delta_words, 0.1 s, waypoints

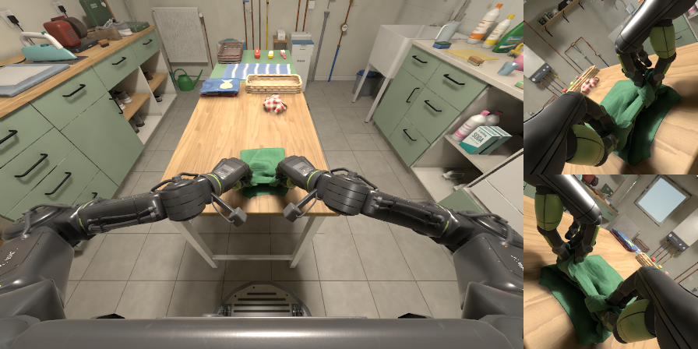R 63 417 325, -15 93 35, -48 -38 79, 0, tips 16 45 122, 17 60 126, 4 58 125, -12 53 122, -28 55 109. L -52 416 317, 15 92 36, -47 39 -79, 0, tips 16 -49 121, 22 -62 126, 4 -56 124, -13 -53 122, -28 -55 109. Base. Head 0 50. Camera 465, 0 77 64, 100 0 0

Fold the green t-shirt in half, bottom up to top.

R right 1 up 2 near 3 tipnear 2 open 2t499490502i503501499m501505500r500511500l500507500 L left 1 up 2 near 3 tipnear 2 open 2t499514503i499500499m500493501r500492499l500492500 B501500500 E501500
